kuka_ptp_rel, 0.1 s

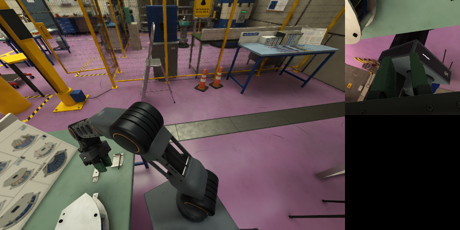R joints -41 31 92 18 88 -21, 326 308 152, -56 -8 -82, 70 -58 -42, 24. Torso joints 494. Base. Camera 13 130 675, 63 -32 -71, -45 -89 0

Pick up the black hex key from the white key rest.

PTP_REL {A1 2.23, A2 2.92, A3 -2.28, A4 2.00, A5 2.39, A6 5.71}
